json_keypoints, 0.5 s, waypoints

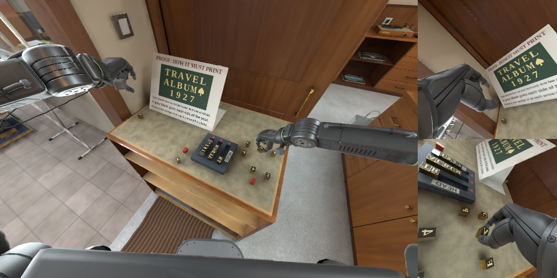R 493 -202 64, 0 0 -100, 84 55 0, 9, tips 12 25 104, 13 54 105, 6 38 53, -9 35 48, -18 35 43. L 541 267 315, 47 -1 -88, -88 0 -47, 20, tips 12 -17 105, 12 -61 106, 5 -37 62, -8 -34 55, -18 -33 50. Base. Camera 131 4 538, 65 3 -76, 5 -100 0
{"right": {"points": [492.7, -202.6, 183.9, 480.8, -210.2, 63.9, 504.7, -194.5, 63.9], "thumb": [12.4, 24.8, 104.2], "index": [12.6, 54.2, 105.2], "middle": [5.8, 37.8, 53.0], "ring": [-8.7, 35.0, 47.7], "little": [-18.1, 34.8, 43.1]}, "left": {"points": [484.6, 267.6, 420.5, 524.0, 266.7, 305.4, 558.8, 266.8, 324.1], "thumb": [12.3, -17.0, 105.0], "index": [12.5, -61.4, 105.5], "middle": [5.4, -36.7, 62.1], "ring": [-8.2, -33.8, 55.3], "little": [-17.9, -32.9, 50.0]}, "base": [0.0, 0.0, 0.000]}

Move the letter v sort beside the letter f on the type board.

{"right": {"points": [493.6, -205.3, 159.0, 483.9, -208.6, 39.0, 500.6, -197.6, 39.0], "thumb": [13.6, 39.4, 100.2], "index": [14.8, 40.1, 100.9], "middle": [5.8, 37.8, 52.9], "ring": [-8.7, 36.0, 46.7], "little": [-17.8, 34.8, 43.0]}, "left": {"points": [484.1, 267.6, 420.7, 523.7, 266.6, 305.7, 558.2, 266.8, 324.2], "thumb": [12.4, -17.1, 105.0], "index": [12.4, -61.3, 105.5], "middle": [5.4, -36.8, 62.3], "ring": [-8.3, -33.9, 54.7], "little": [-17.8, -33.1, 50.1]}, "base": [0.0, -0.1, 0.000]}
